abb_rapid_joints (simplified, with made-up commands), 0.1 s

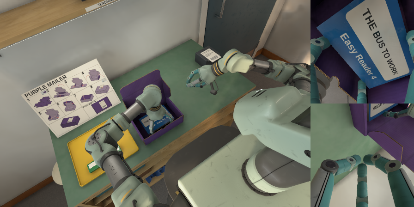R joints 36 61 -34 129 88 -74 30, 481 -214 1005, 51 50 -69, 50 48 72, 6, tips 0 -11 147, 10 5 147, -10 5 147. L joints 69 14 -83 95 107 -114 -63, 462 8 873, 0 0 -100, 100 -1 0, 131, tips 0 86 145, 57 -35 149, -59 -35 149. Torso joints 408. Base. Camera 51 164 1670, 54 -21 -82, -53 -84 -13
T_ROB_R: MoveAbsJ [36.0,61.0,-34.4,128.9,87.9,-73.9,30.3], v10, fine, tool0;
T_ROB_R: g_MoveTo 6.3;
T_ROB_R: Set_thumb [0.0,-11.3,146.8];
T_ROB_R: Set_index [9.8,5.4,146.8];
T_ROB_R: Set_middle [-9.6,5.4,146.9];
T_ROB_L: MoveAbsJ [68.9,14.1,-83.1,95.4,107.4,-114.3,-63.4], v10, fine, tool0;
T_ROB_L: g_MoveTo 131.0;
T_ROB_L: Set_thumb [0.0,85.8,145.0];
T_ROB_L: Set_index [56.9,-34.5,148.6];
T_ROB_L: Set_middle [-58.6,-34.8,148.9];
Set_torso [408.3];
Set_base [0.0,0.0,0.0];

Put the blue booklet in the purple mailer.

T_ROB_R: MoveAbsJ [36.0,61.0,-34.3,128.9,87.9,-73.8,30.2], v10, fine, tool0;
T_ROB_R: g_MoveTo 6.6;
T_ROB_R: Set_thumb [0.0,-11.1,146.3];
T_ROB_R: Set_index [9.6,5.1,146.6];
T_ROB_R: Set_middle [-9.9,5.5,147.1];
T_ROB_L: MoveAbsJ [65.7,13.9,-83.0,93.7,102.9,-112.5,-65.8], v200, fine, tool0;
T_ROB_L: g_MoveTo 115.4;
T_ROB_L: Set_thumb [-1.0,65.8,151.0];
T_ROB_L: Set_index [58.0,-24.3,148.9];
T_ROB_L: Set_middle [-58.3,-24.3,149.4];
Set_base [-0.1,-0.1,0.0];
